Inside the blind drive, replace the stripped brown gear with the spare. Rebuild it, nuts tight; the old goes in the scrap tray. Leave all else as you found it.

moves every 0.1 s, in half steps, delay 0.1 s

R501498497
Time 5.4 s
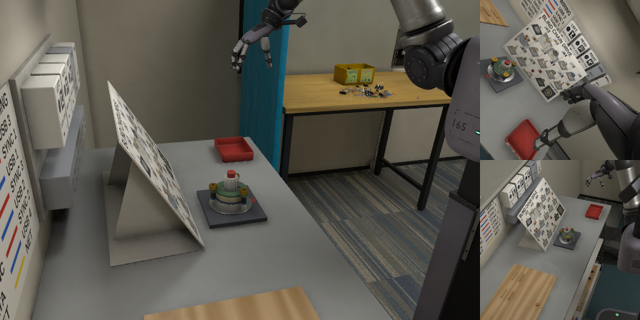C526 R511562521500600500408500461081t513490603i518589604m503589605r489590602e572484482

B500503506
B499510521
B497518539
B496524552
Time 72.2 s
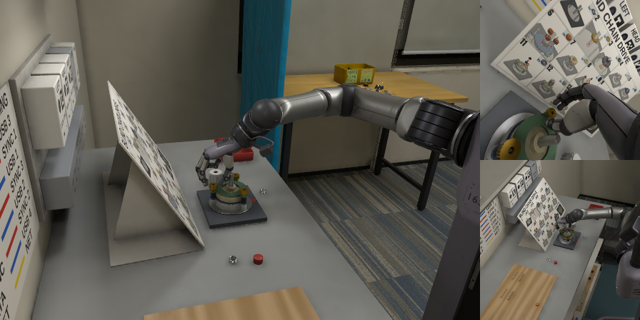C526 R489617459488599500401488499025t513520605i520558605m505558605r492534555e574579509

R498512496503610501500
R499510498503586501500
R500506500503550501500
hold
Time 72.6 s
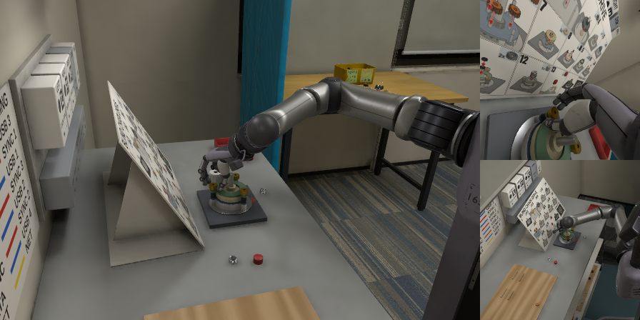C526 R488619459490599507421487560026t513520605i520558605m505558605r492534555e561573500

R503500501502506499500
hold
hold
hold
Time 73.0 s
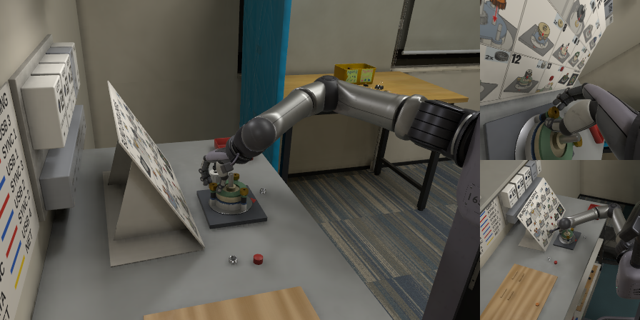C526 R488620459490599509427487567026t513520605i520558605m505558605r492534555e558572497

R502498499500498500500t500505500i500496500m500495500
hold
R502498499500496500500t500505500i500496500m500494500
Rt500504500i500496500m500494500
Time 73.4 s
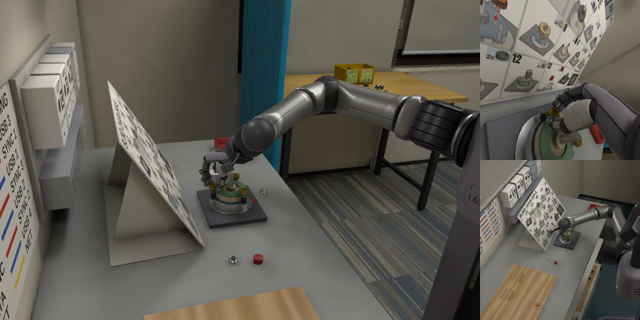C526 R488620459491599509426487567018t513524605i520555605m505554605r492534555e559572498

R502498499500496500500t499500500i500496500m500494500
R500498500500494500500i500496500m500499499
R502498499500478500500t500502499i500499500m500498499
R502498499500458500500t501511497i499497499m500495498r500500499
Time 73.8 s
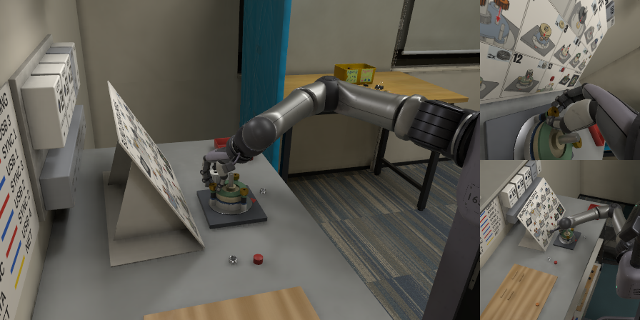C526 R488619459491599509424487564015t513524605i520552605m506551606r492534555e559573498

R503498501500430500500t502518494i498494497m499491496r500500497
R503498501498408501500t502523492i498490496m499489495
R503498501498394501500t502521492
R503498501500390500500t501520493r500500498
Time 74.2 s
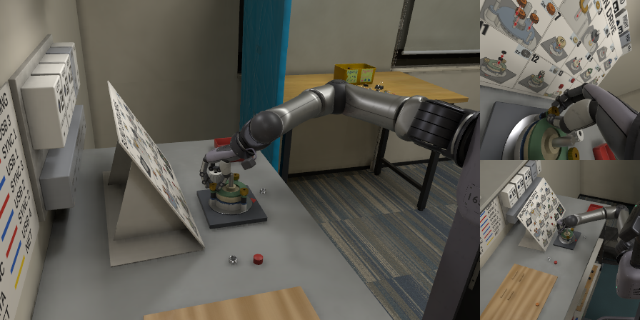C526 R489620459489599504405488527011t514527604i520552605m505549605r492534553e567577505

R500500500500388500500t500519493r500500498
R500500500500388500500r500500498
R500498500499390503500
R500498500499390503500t499518493r500500498
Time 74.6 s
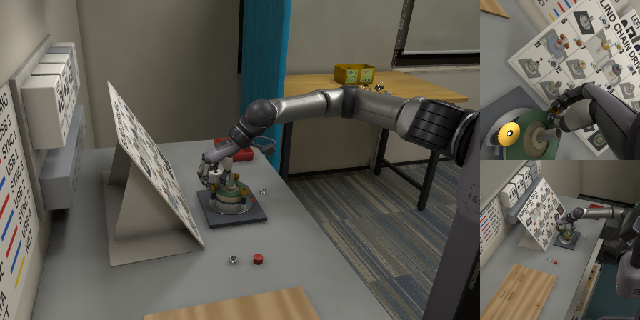C526 R489620459490599496408489463010t515528604i520552605m505550605r492534551e577581510

R500500500499390503500
R500500500498388501500
R499500498498388501500t498518493r500501498
R499498498498386501500
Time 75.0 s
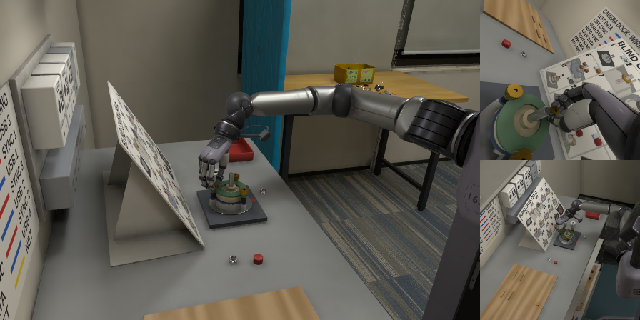C526 R488620459494599490449488415010t514528604i520552605m505550605r492534549e572580508

R499498498500386500500
R499498498500388500500
R499498498500400500500r500501499
R501498497498416501500
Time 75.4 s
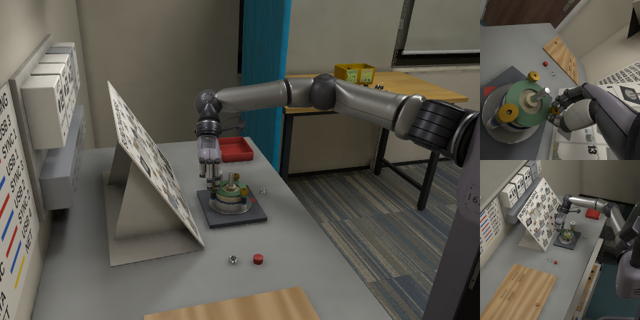C526 R488620459502599488513488402010t514528604i520552605m505550605r492535547e556571495

R501498497498446501500
hold
Rt498516494
Rt497512496i498493498m500493497
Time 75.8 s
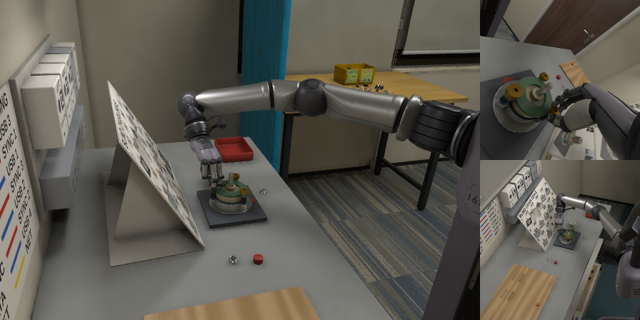C526 R488620459505599488542487410010t514528604i520552605m505550605r492536546e546570480

hold
Rt498510497i499494498m500494498
Rt499504499i500497499m500498499
R502498499500504500500t501500500i501500500m500501500
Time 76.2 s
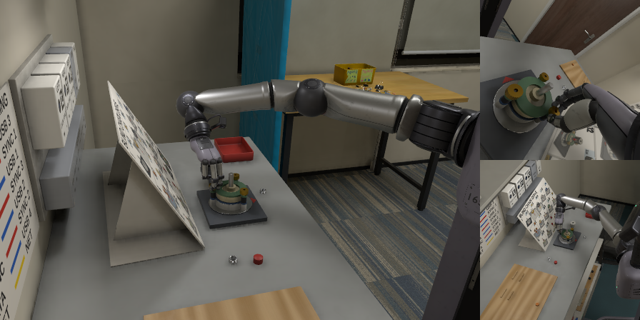C526 R488620459505599488542487410011t513527604i520552605m505550606r492536546e546570479

R502494499500526500500t500499500i500502500m500502500
R504490500502554499500t500497500i500503500m500503500
R505486502503586501500t500496500i500504500m500504500
R506484499501606502500t500495500i499506500m500506500r500499504
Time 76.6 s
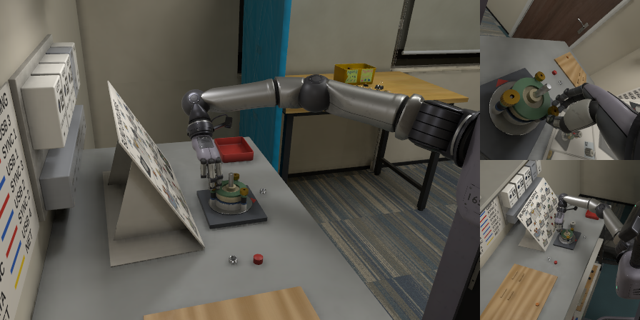C526 R488619459504599488525488404017t513525604i521555605m505553606r492536546e549569485

R507488496499620503500t499496500i499504500m500505500
R505492493496624502500i499501500m501503499r500499504e608570589
R504494494497622504500r500499505
R503494496499618503500
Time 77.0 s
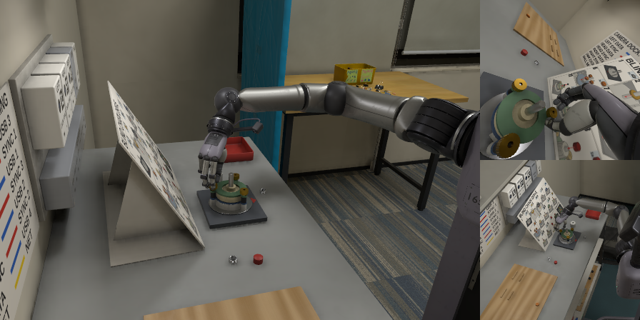C526 R488618459495599490457489411026t513521604i520559605m505559605r492535551e567577505

R503492496499614503500r500499504
R502494495498612501500
R502496495499614503500
R500498496499618503500
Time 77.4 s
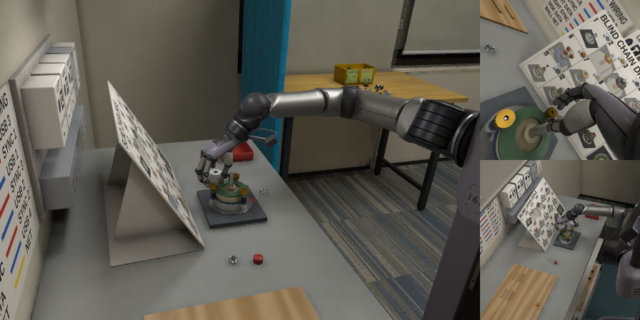C526 R489617459490599495410489458026t512521604i520558605m506559605r492533555e577581510

R499500494499624503500
R500504496499626503500t501498500
R498508496501620502500
R499512498503608501500
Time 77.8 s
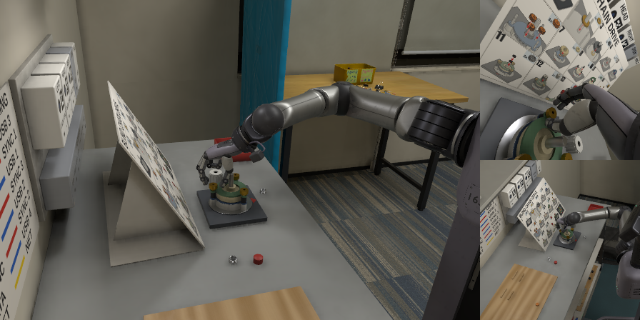C526 R489618459488599503405488528026t513520604i520558605m506559605r492533555e571578507

R499510498503582501500
R500506500503548501500
hold
hold
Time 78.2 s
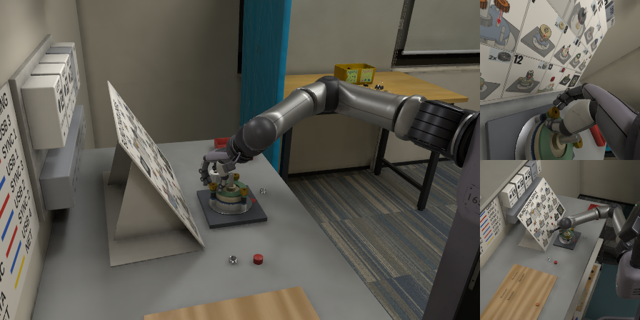C526 R488619459490599508426487566027t513519604i520558605m506559605r492533555e559573498

R502498499
hold
Rt500505500i500495500m500496500
R502498499502498499500
Ri500495500m500496500
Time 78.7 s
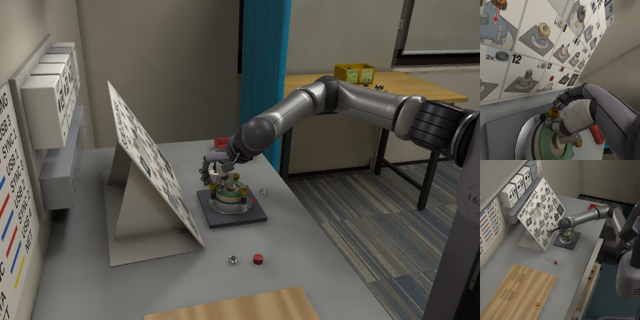C526 R488619459490599509426487566022t513522604i520556605m506557605r492533555e559573498

R502498499500496500500t500504500i500495500m500496500
R501498497500496500500t500504500i500495500m500496500
R501498497500496500500t500499500i500495500m500496500
R502498499500488500500i500500499m500496501
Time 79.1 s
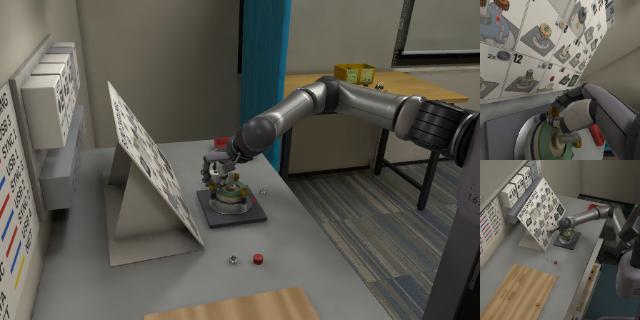C526 R488619459490599509425487565015t513525605i520552606m506552605r492533555e559573498

R502500499500470500500t500506498i500496498m500499499
R503500501500444500500t501515496i499493497m499495497r500500498
R503498501500418500500t501517495i499491497m499494496
R503498501500400500500t501515496r500500497
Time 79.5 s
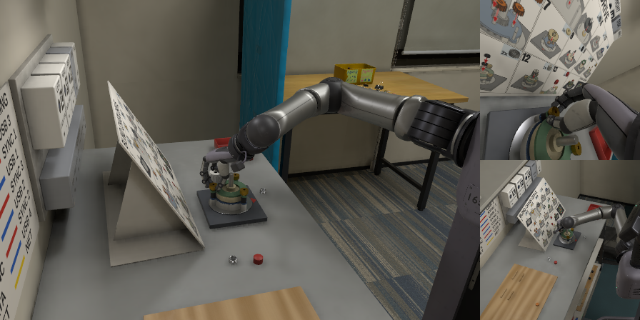C526 R488620459489599507413487547013t513526604i520551605m505551605r492533554e563574501

R503498501500390500500t501515495i498490497
R503498501500388500500t501516495i497490497m500494498r500500498
R501498502498388501500t501518493i497489496m500492497r500500498
R499498503498388501500i497488495r500500498
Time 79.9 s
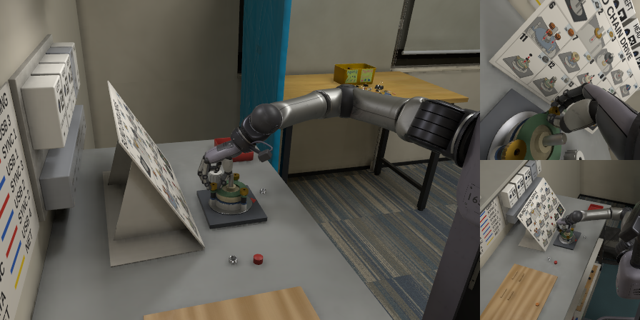C526 R489620459489599499402489485011t514528604i520551605m504551605r492533552e575580509

R499498503498390501500t500518493i498487495m500491496r500500498
R498498501498392501500r500500498
R498498501498390501500
R497498499498388501500
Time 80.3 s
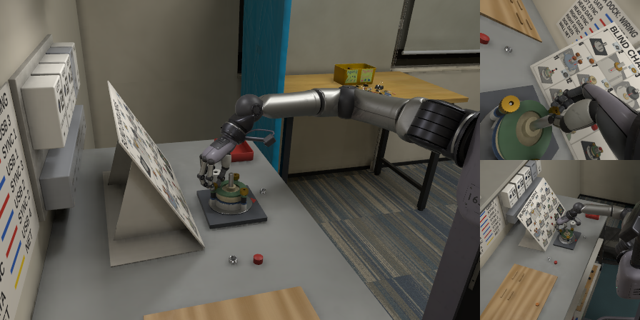C526 R489620459492599492431489429010t514528604i521550605m504551605r492534549e576581510

R497498499498386501500r500501499
R497498499498386501500
R497498499498386501500
R497498499499394503500
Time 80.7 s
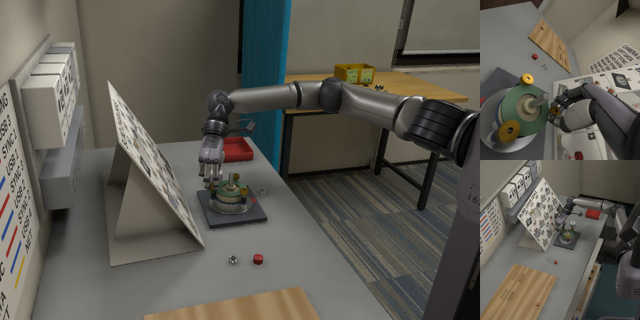C526 R488620459500599488490488401010t514528604i521550605m504551605r492534548e563574501

R498498496499408503500r500501499
R500496496499432503500
R500498496500460500500
R501498497500484500500
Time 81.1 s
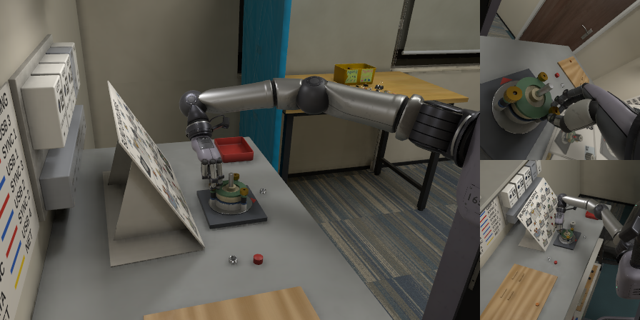C526 R488620459505599488540487409010t514528604i521550605m504551604r492535547e547570483

hold
hold
Rt499512496i497491497m500495498r500501499
R502496499500506500500t499504499i499497499m500498499r500501500
R502492499500530500500t500499500i500501500m500501500r500499500
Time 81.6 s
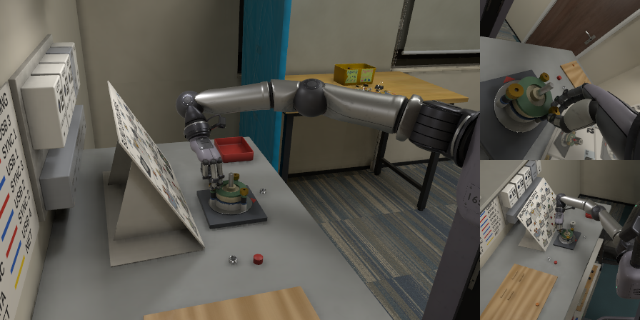C526 R488620459505599488544487411010t514528604i521550605m504551604r492536547e545570479

R502488499500558500500t500498500i501502500m500502500r500499501
R504486500501588502500t500498500i500503500m500503500
R506486499500608500500t500497500i500503500m500504500
R507490496500620500500t500495500i499506499m500506500r500499503
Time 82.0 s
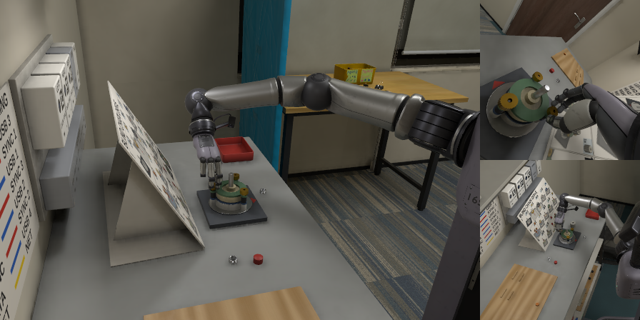C526 R488618459502599488517488402016t514525604i522554606m504553605r492535548e553569491

R506492495498624501500t499495500m501504500r500499505e607572587
R504494494499622503500i499503500
R503494496499620503500r500500505
R503494496499618503500m500501500
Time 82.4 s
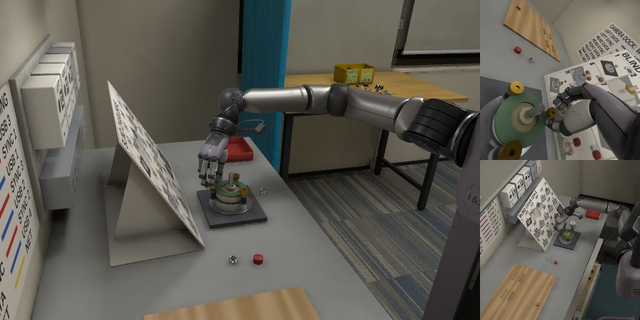C526 R489618459494599491449489415026t513520604i521559605m505558605r492534552e571580507

R502494495499616503500
R502496495499616503500
R500496496499620503500
R500502496499622503500
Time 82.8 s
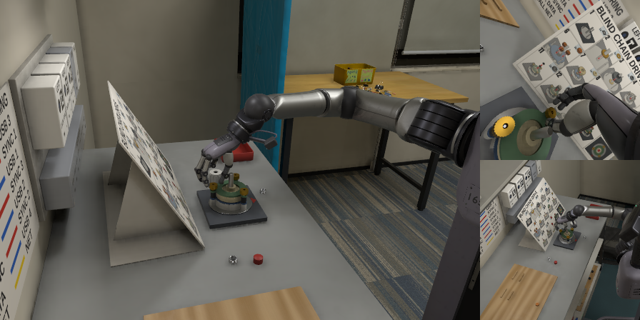C526 R489617459489599497406489467025t512521604i520559605m505559605r492534555e577582510

R498506496502624504500
R498510496501618502500
R498512496503606501500
R500510500503576501500
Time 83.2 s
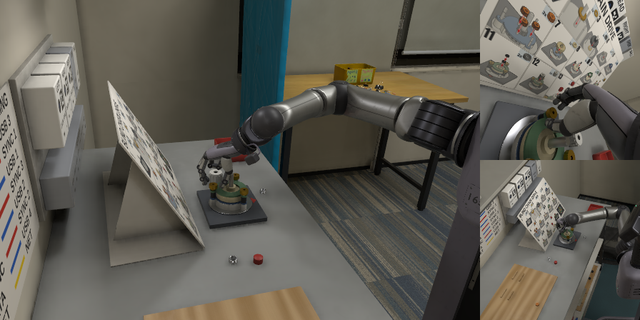C526 R489618459489599504408488537026t512520604i520559605m505559605r492534555e567576504

hold
hold
hold
R502498499
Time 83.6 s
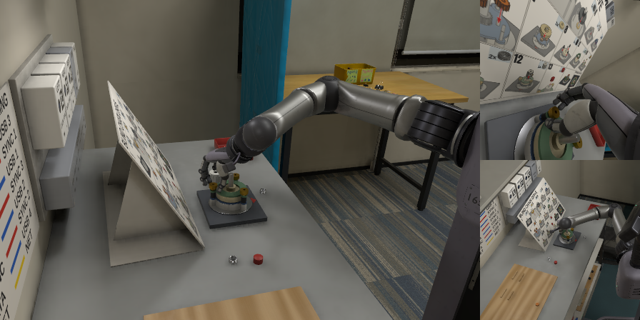C526 R488619459490599509425487565027t512520604i520559605m505559605r492534555e559573498

R501498497t500501500i499498500m500499500
Rt500504500i499494500m500496500
hold
R502498499500498500500t500504500i500494499m500496500
R502498499500496500500t500503500i500494499m500496500
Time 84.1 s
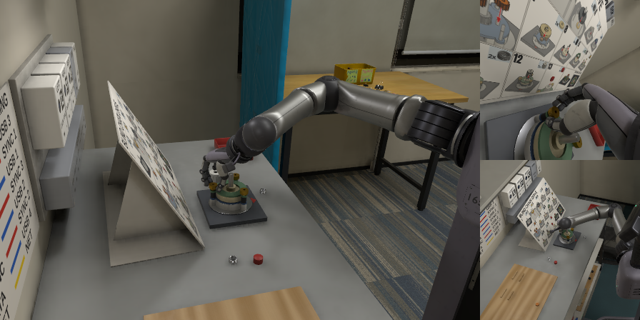C526 R488619459491599509425487565020t513523604i520554606m505556605r492534555e559573498

Rt500503500i500495500m500496500
R502498499500496500500t500499500i500501500m500496500
R502498499500484500500m500496500
R502498499500466500500t500502500i500497500m501500500
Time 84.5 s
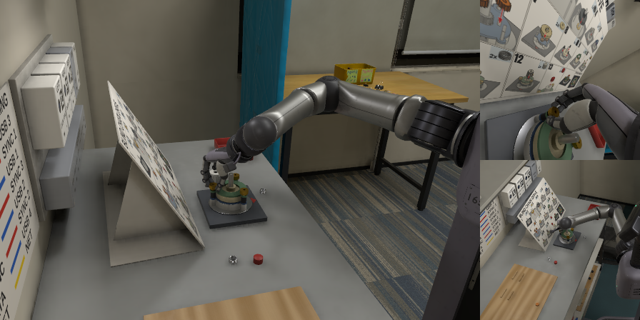C526 R488619459490599508424487563015t513524604i520552606m505552605r492534555e560573499

R502498499500438500500t501511497i499493498m500497498r500500499
R503498501500414500500t501515496i499491498m500495497r500500497
R503498501500396500500t501513496
R503498501500390500500t501514496i498491497m500494498
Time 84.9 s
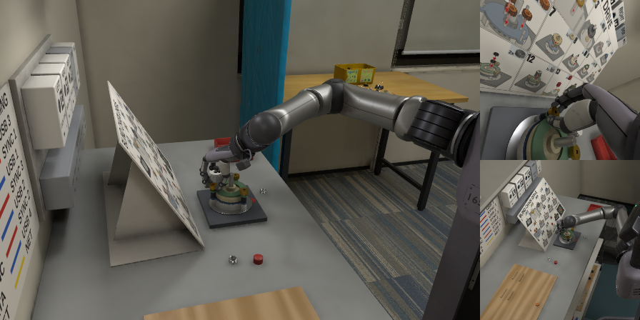C526 R488619459489599505408488537012t513526604i520551606m505551604r492534554e566577504

R503498501498388501500t501515495i498490496m500493497r500500498
R501498502498388501500t501517494i498489496m500492497r500500498
R501498502498388501500t501518493i498488495m500491496r500500498
R499498503498390501500r500500498
